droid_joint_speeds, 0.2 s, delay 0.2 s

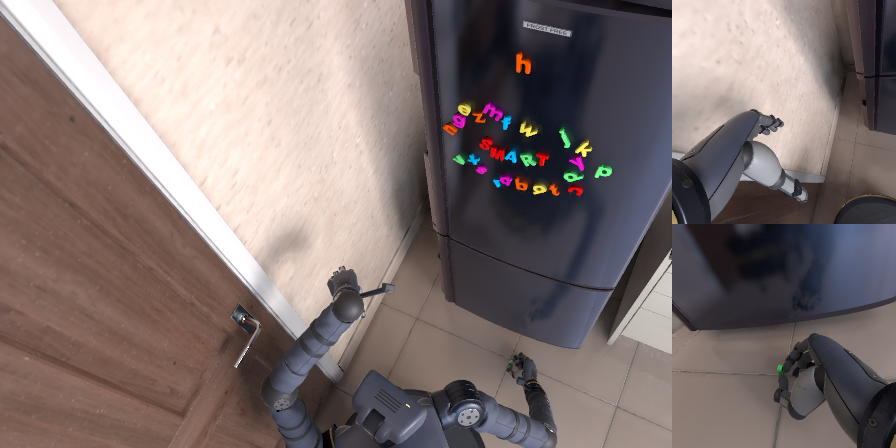R joints -33 37 -5 60 23 30 85, 271 -491 32, 61 47 -64, 61 -79 0, 0, tips 17 34 106, 19 56 108, 6 43 71, -10 40 64, -21 40 58. L joints 159 0 -92 55 118 -106 58, 370 -50 939, 0 0 -100, -100 0 0, 96, tips 15 12 123, 21 -106 124, 4 -106 125, -13 -107 122, -28 -104 102. Torso joints 145. Camera -251 -124 2397, 50 4 -87, -28 -94 -20

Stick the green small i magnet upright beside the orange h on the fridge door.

[0.27, -0.07, -0.19, -0.51, -0.06, 0.56, 0.32, 1.00, 0.000, 0.000, 0.000, 0.000, 0.000, 0.000, 0.000, 0.000, 0.000, 0.000, 0.000, 0.000, 0.000, 0.000, 0.000, 0.00, 0.00, 0.00, 0.00, 0.00, 0.00, 0.00, 0.00, 0.000, 0.000, 0.000, 0.000, 0.000, 0.000, 0.000, 0.000, 0.000, 0.000, 0.000, 0.000, 0.000, 0.000, 0.000, 0.000]
